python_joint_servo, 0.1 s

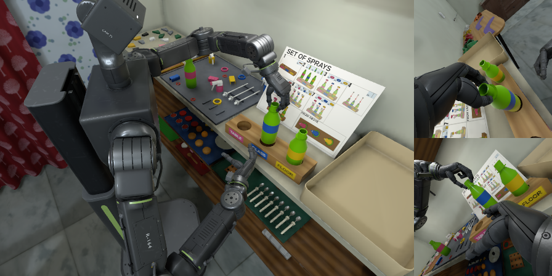R joints -9 47 -20 126 118 -24 11, 375 -72 937, -15 99 0, 99 15 0, 81, tips 13 -10 103, 18 89 104, 3 90 105, -11 90 102, -24 88 86. L joints 90 31 -77 99 84 -67 13, 529 5 1042, 0 0 -100, -57 82 0, 21, tips 13 -20 105, 19 -54 105, 5 -53 105, -8 -36 47, -18 -35 43. Torso joints 683. Base. Camera 181 -604 1569, 12 69 -71, 98 -21 -4
right.servo_j([-0.156, 0.818, -0.351, 2.202, 2.068, -0.411, 0.195])
right.gripper.move(0.081)
right.move_thumb(0.013, -0.010, 0.103)
right.move_index(0.018, 0.089, 0.104)
right.move_middle(0.003, 0.090, 0.105)
right.move_ring(-0.011, 0.090, 0.102)
right.move_little(-0.024, 0.088, 0.086)
left.servo_j([1.577, 0.542, -1.341, 1.722, 1.463, -1.166, 0.232])
left.gripper.move(0.021)
left.move_thumb(0.013, -0.020, 0.105)
left.move_index(0.019, -0.054, 0.105)
left.move_middle(0.005, -0.053, 0.105)
left.move_ring(-0.008, -0.036, 0.047)
left.move_little(-0.018, -0.035, 0.043)
torso.move(0.683)
base.move(0.000, 0.000, 0.000)

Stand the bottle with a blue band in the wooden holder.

left.servo_j([1.568, 0.538, -1.344, 1.716, 1.465, -1.164, 0.231])
left.gripper.move(0.006)
left.move_thumb(0.014, -0.030, 0.102)
left.move_index(0.018, -0.048, 0.103)
left.move_middle(0.005, -0.050, 0.104)
left.move_ring(-0.009, -0.036, 0.047)
left.move_little(-0.017, -0.034, 0.044)
